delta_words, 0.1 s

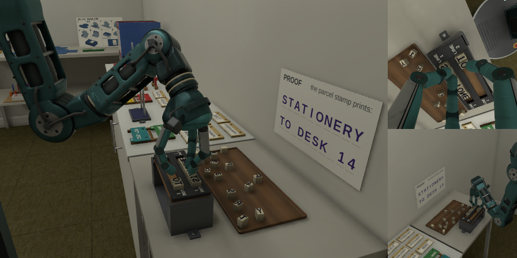R -11 312 539, 0 100 -5, -73 3 68, 20, tips 0 -10 153, 30 17 153, -9 5 153. Base. Camera 1173, 0 39 92, 100 0 0

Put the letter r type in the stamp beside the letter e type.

R right 48 up 12 away 10 ccw 8 close 1t500500500i499500500m501500499 B500500500
